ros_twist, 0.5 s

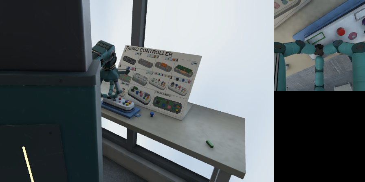R 309 -127 44, 0 0 -100, -98 20 0, 19, tips 0 -18 136, 15 9 136, -16 9 136. Base. Camera -400 -141 376, 91 -15 -38, -14 -99 6

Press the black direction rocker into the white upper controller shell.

twist: {linear: {x: 0.000, y: 0.001, z: 0.002}, angular: {x: 0.00, y: 0.00, z: 0.00}}
gripper: {position: 0.004}
thumb: {thumb_x: 0.000, thumb_y: -0.004, thumb_z: 0.000}
index: {index_x: 0.004, index_y: 0.002, index_z: 0.001}
middle: {middle_x: -0.004, middle_y: 0.002, middle_z: 0.002}
cmd_vel: {linear: {x: 0.000, y: 0.000}, angular: {z: 0.000}}
